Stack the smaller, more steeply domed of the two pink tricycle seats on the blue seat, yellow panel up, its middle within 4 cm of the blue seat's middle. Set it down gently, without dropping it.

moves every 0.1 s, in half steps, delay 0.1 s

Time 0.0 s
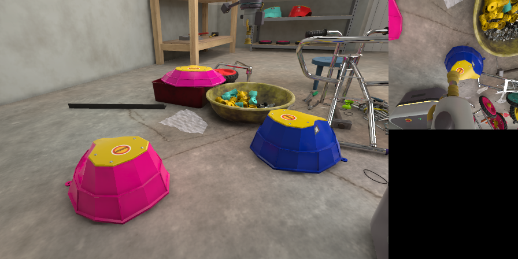C526 R543514435500600500547500588040e554460414

hold
R500506500
R500520500e500520500
R500536500e500536500
R500548500e500548500
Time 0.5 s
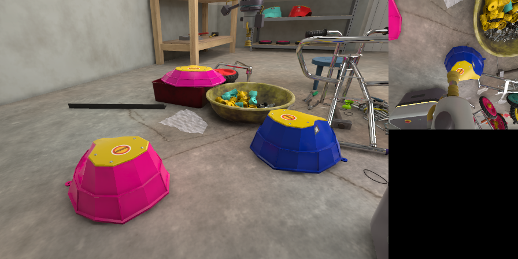C526 R543519435500600500547500588040e554464414

R500548500e500548500
R500544500e500544500
R500526500e501530498
hold
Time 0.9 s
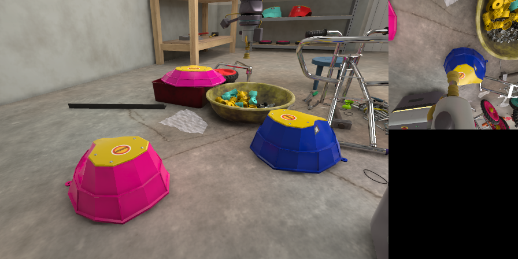C526 R543526435500600500547500588040e554472414

hold
hold
hold
hold
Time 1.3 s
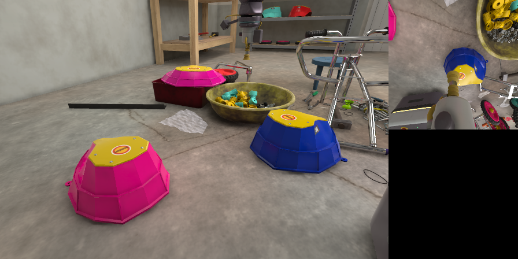C526 R543526435500600500547500588040e554472413

R487502491
R471502483
R450504470
R435504460
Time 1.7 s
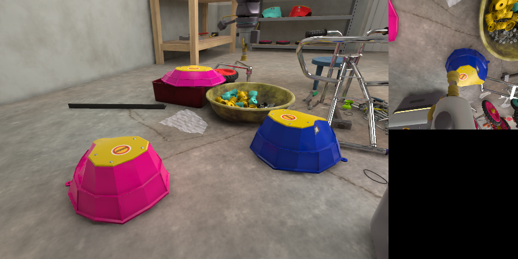C526 R538526432500600500547500588040e549472411

R420506450
R408506442
R403506440
R403506440
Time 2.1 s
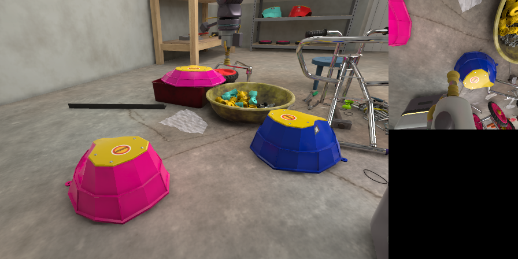C526 R520528421500600500547500588040e534474401

R402506441
R402508441
R403508440
R405510441
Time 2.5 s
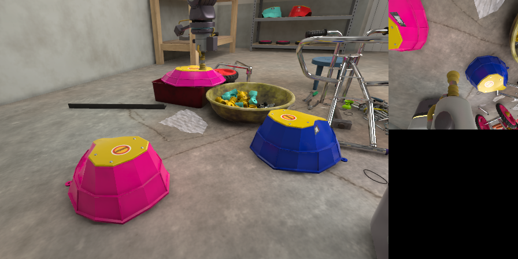C526 R498529408500600500547500588040e517475391

R405514441
R405516443
R405520441
R405524443
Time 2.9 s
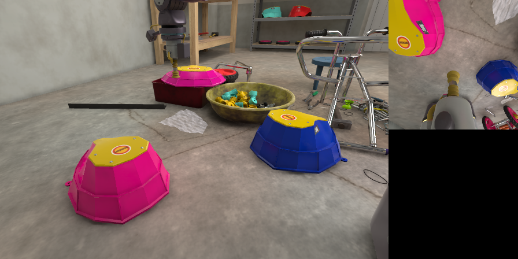C526 R481532398500600500547500588040e499478382

R407530444
R407534444
R412540444
R414548445
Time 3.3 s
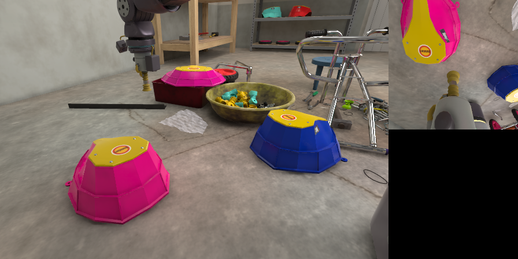C526 R463539386500600500547500588040e482484372

R420560450
R428570457
R446578466
R459576475
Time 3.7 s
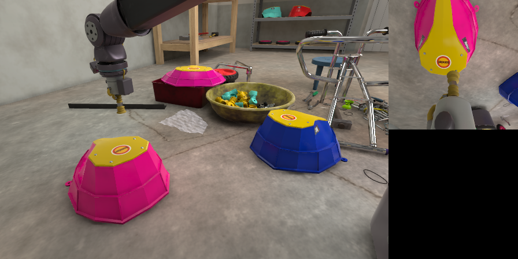C526 R447554377500600500547500588040e468496365

R478568486
R486554493
R496536496
R499522497
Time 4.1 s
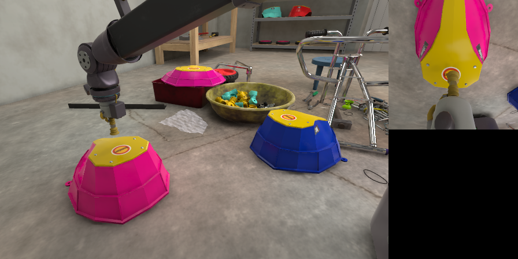C526 R445564375500600500547500588040e465507364

R500510500
hold
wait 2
R500502500500500500460
R500508500
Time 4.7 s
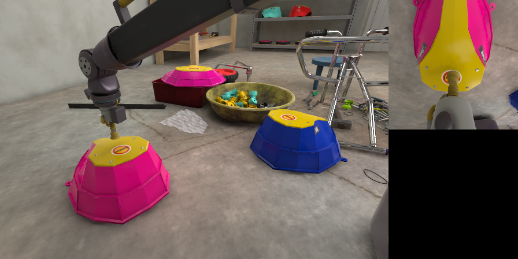C526 R445565375500600500547500588040e465508364

R498512499
R499512497
R499512497
R501512498
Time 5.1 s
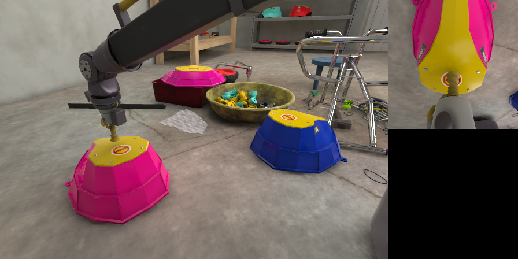C526 R445568375500600500547500588000e465510363

R500512500
R500512500
R500512500
R500512500
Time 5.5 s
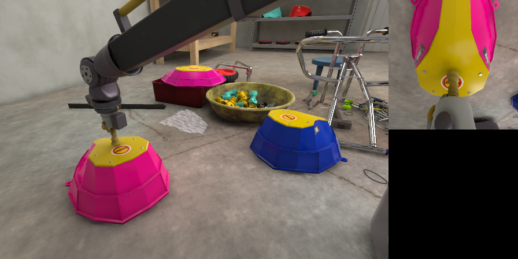C526 R445570375500600500547500588000e465512363

R500512500
R500512500
R500496500
hold
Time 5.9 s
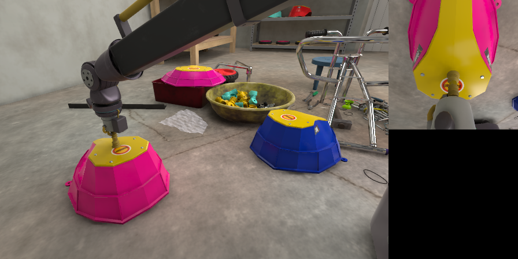C526 R445572375500600500547500588000e465514364

hold
hold
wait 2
R500488500
R500476500
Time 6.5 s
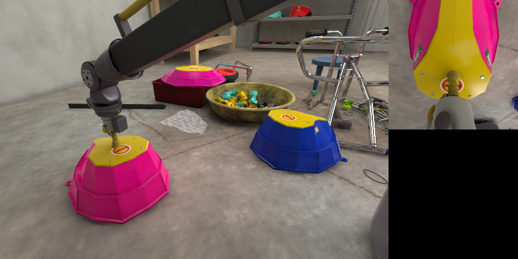C526 R445571375500600500547500588000e465513363

R500458500500506500500
R500440500500512500500
R502420501500518500500
R505406503500524500500
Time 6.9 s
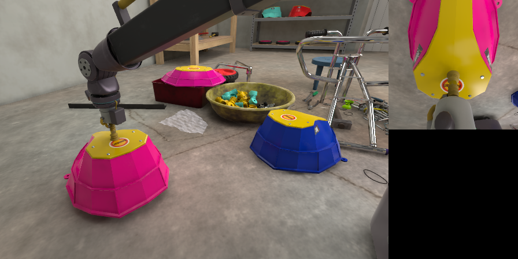C526 R445560375500600500553500585000e465503363

R519396507500532500500
R535396511500536500500
R558406518500538500500
R578420524500538500500
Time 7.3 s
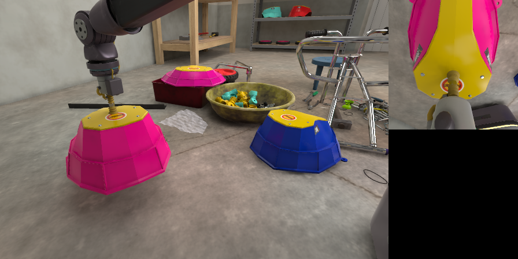C526 R451540377500600500572500570000e472485364

R594436532500538500500
R600452533500538500500
R605468535500538500500
R608478535500538500500
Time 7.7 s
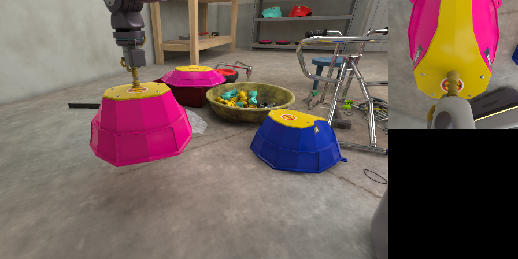C526 R468531383500600500586500551000e491476369

R612486536500538500500
R612492536500536500500
R613496537500538500500
R610498535501538498500
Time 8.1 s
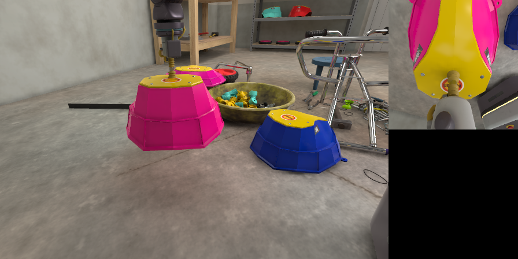C526 R491528390500600500596501527000e512474375

R612498536501538498500
R612500536500538500500
R612500536500538500500
R610500535500538500500
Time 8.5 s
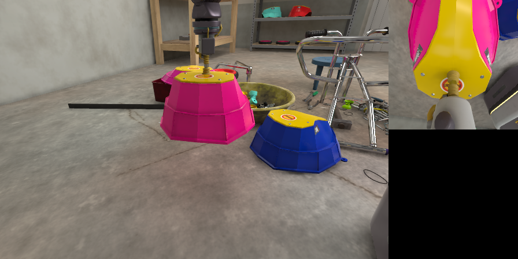C526 R513528397500600500600500500000e532474380

R612498536501538498500
R612498536500538500500
R612500536500538500500
R612500536500538500500
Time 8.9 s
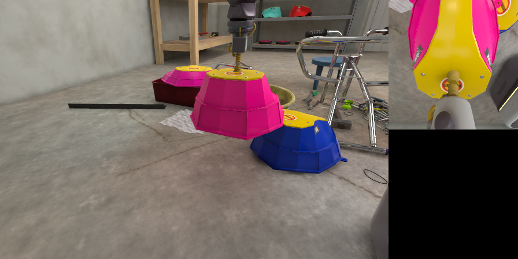C526 R535528404500600500596500473000e552474385

R612500536501538498500
R610498535501536498500
R612500536500538500500
R608500535500538500500
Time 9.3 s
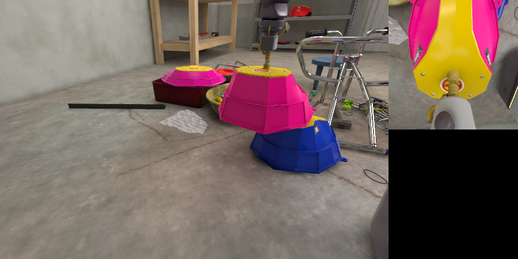C526 R558529411500600500586500449000e571473391

R600500533500538500500
R588498529501536498500
R571498523501534498500
R556498517500530500500
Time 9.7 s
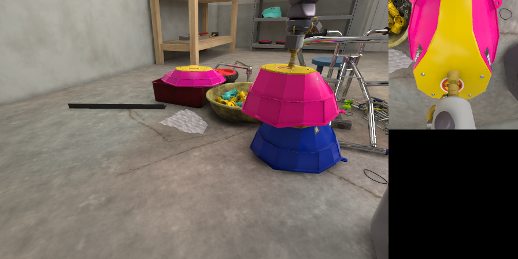C526 R577529418500600500570500428000e586474395

R537500512500522500500
R523500507500514500500
R510498503
R504498502500502500500
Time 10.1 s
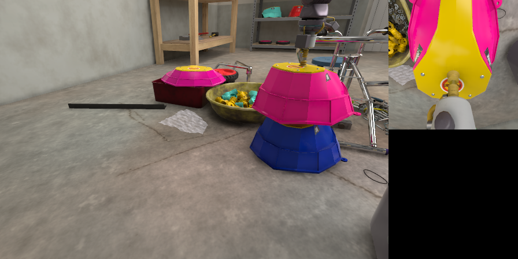C526 R584529420500600500559500419000e591474397

hold
hold
hold
R504516497
R506536496
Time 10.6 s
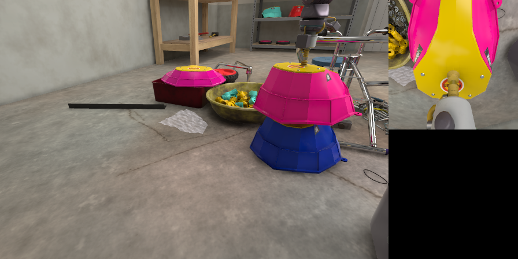C526 R585531420500600500559500419000e591475397

R506562496500502500500
R505578498
R503592499
R503594499499500502500
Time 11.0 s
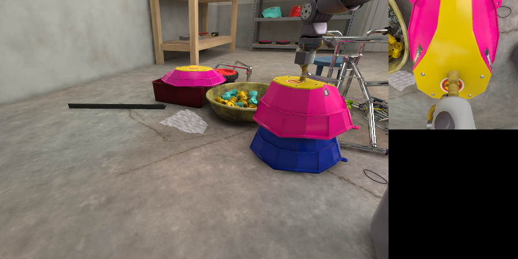C526 R586548419500600500558500418000e592488397

R500586500
R500572500
R500554500
R501538498
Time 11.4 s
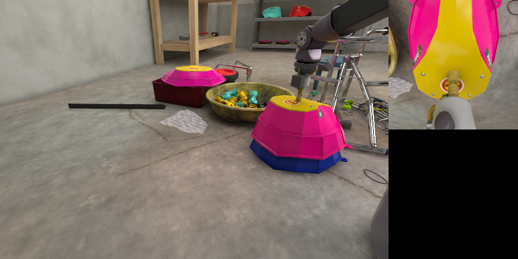C526 R586561419499600500558500418000e592501398

R500524500
R500518500
R500514500
R500508500
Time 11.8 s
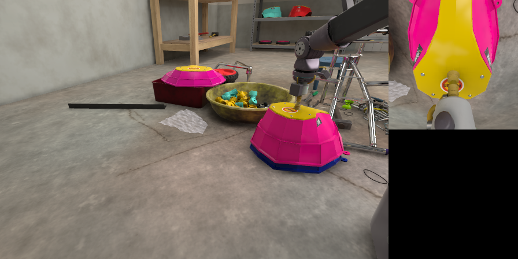C526 R586566419499600500558500418000e592505398

R500504500
hold
hold
R500502500500500500530
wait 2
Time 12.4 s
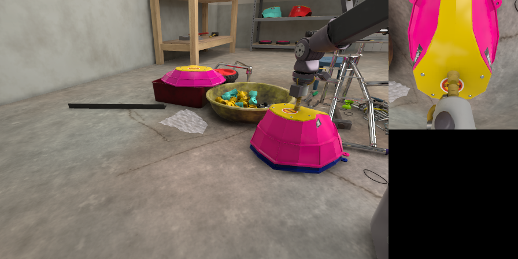C526 R586566419499600500558501418000e592506398

hold
hold
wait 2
R500498500
R500490500
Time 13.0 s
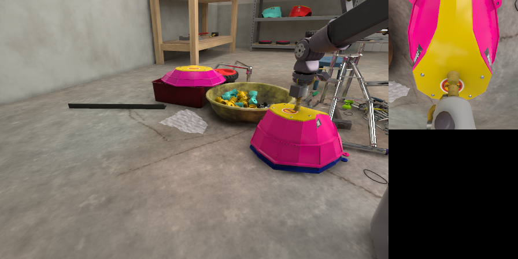C526 R586566419499600500558500418040e592506398

R500480500
R500460500
R500438500
R500418500
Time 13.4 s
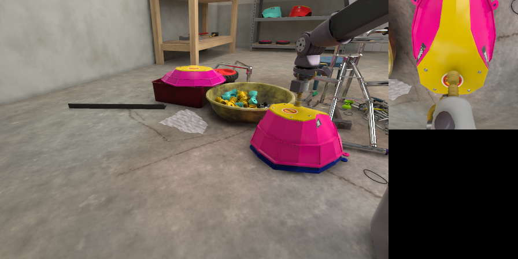C526 R586558419499600500558500418040e592499398

R500408500
R500410500
R500422500
R500442500
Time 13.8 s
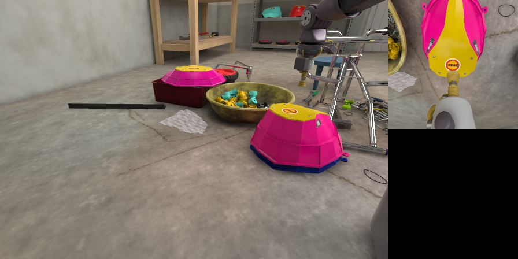C526 R586541419499600500558501418040e592484397

R500466500
R500484500
R500492500
hold
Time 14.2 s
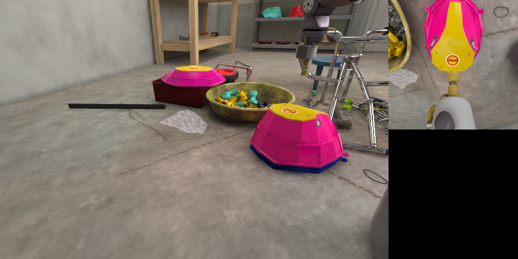C526 R586536419499600500558500418040e592480396

hold
hold
hold
hold
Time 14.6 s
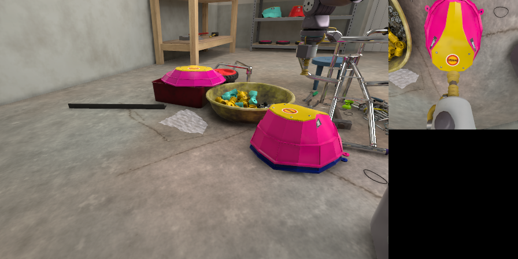C526 R586536419499600500558500418040e592480396

hold
hold
hold
hold
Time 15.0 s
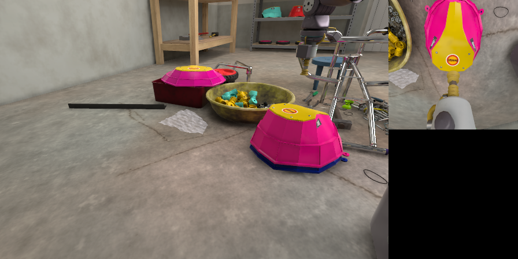C526 R586536419499600500558500418040e592480396

done
